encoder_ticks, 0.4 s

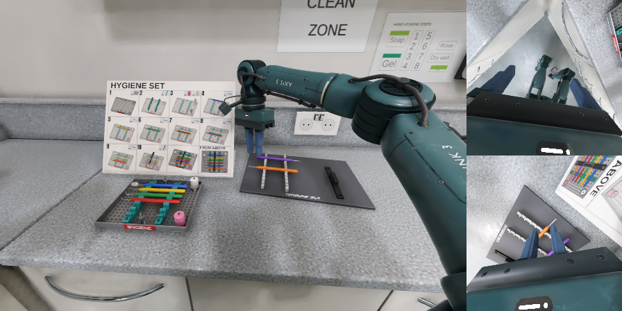R joints 113 28 -108 55 -69 102 95, 569 -257 971, -10 -4 -99, 93 34 -11, 24. L joints 154 60 -116 122 -49 100 -104, 299 245 1045, 1 0 -100, 30 -96 0, 110. Torso joints 262. Base. Head -19 28. Camera 115 -30 1218, 83 -29 -47, -33 -94 0
3329,2366,822,2675,1257,3213,3131,24,3797,2730,724,3440,1488,3188,865,110,262,0,0,2048,1828,2365

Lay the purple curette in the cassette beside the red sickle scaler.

3320,2444,791,2622,1238,3148,3435,24,3796,2730,723,3439,1487,3189,865,110,262,0,0,2048,1828,2365
